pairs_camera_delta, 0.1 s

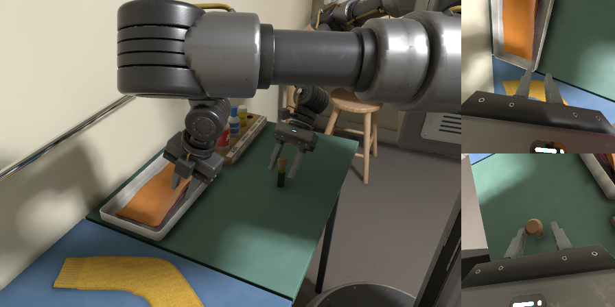R 137 44 1056, -38 93 -1, -80 -32 50, 50. L -103 74 855, -30 69 66, 84 51 -15, 26. Base. Camera 685, -1 -83 -56

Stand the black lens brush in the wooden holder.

R: position x=-1 y=+3 z=+1 rotation rx=+0.0 ry=+0.0 rz=+0.0 | L: position x=+0 y=+0 z=+0 | base forward=+0 left=+0 turn_left=+0.0
